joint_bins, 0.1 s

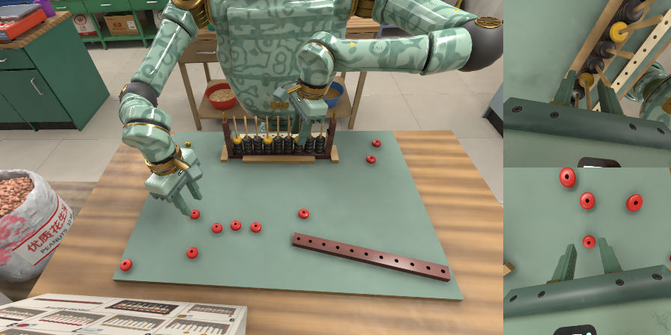R joints 60 28 -42 85 106 -131 15, 551 -197 70, 5 15 -99, 94 -34 -1, 36. L joints 92 31 -94 129 107 -94 57, 344 51 94, 6 -17 -98, -94 -34 0, 36. Torso joints 339. Base. Camera 902 6 563, -68 -11 -73, -8 99 -8

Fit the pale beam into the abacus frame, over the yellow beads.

128 128 128 128 128 128 128 84 129 128 128 128 130 128 129 84 128 128 128 128
